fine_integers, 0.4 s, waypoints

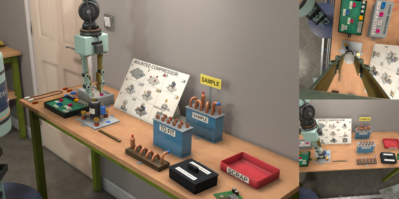R 521 46 862, 1 0 -100, 72 69 1, 43. Base. Camera 815 -1655 1458, -3 93 -35, 100 3 0
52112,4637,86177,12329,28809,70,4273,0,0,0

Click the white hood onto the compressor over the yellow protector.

51898,4953,84990,12356,28881,-4,3723,10,-11,-2
